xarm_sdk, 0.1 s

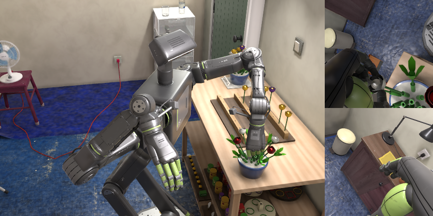R 200 -461 433, -1 0 -100, 82 -57 0, 96, tips 15 -12 123, 21 106 124, 4 106 125, -13 107 122, -28 104 102. L 407 29 203, 5 45 -89, -7 89 45, 14, tips 17 -25 107, 18 -65 108, 6 -44 71, -10 -41 64, -21 -40 58. Base. Camera 472 -1177 1149, -31 79 -53, 93 36 -2
right.set_servo_cartesian([200.4, -461.1, 432.9, -179.8, 0.4, 55.6])
right.set_gripper_position(850)
right.move_thumb(15.0, -12.0, 123.1)
right.move_index(21.1, 105.7, 124.2)
right.move_middle(4.0, 106.3, 125.3)
right.move_ring(-12.5, 106.7, 121.6)
right.move_little(-28.1, 104.4, 102.2)
left.set_servo_cartesian([406.8, 28.8, 202.5, 153.2, 4.2, -177.9])
left.set_gripper_position(123)
left.move_thumb(17.3, -25.4, 106.7)
left.move_index(18.0, -65.2, 107.5)
left.move_middle(6.5, -43.5, 71.5)
left.move_ring(-9.6, -40.8, 63.8)
left.move_little(-21.3, -39.8, 57.7)
base.move(0.0, 0.0, 0.0)

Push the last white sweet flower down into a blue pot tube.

right.set_servo_cartesian([200.6, -461.0, 432.9, -179.8, 0.4, 55.6])
right.move_thumb(14.9, -12.0, 123.1)
left.set_servo_cartesian([406.8, 34.8, 191.7, 153.2, 4.1, -177.9])
left.set_gripper_position(87)
left.move_thumb(17.2, -28.2, 105.5)
left.move_index(18.5, -62.6, 106.8)
left.move_middle(6.5, -43.4, 70.2)
left.move_ring(-9.6, -40.8, 61.9)
left.move_little(-21.2, -39.8, 55.8)
